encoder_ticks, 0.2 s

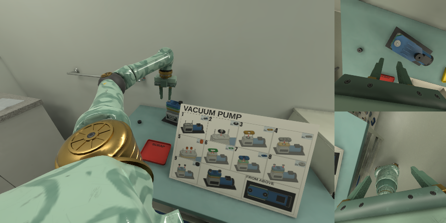R joints 119 39 -103 112 -107 101 -141, 448 -157 1024, 0 0 -100, 0 -100 0, 110. L joints 106 90 -84 72 131 -128 -99, 359 675 1030, -1 1 -100, 81 -59 -1, 36. Torso joints 297. Base. Head 67 33. Camera 117 82 1352, 33 77 -55, 92 -39 0
3397,2494,871,3319,826,3197,439,110,3252,3076,1088,2865,3537,596,916,36,297,0,0,2048,2810,2426

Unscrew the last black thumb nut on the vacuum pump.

3397,2494,871,3318,826,3197,439,110,3233,3003,1105,2817,3529,604,665,36,297,0,0,2048,2810,2426
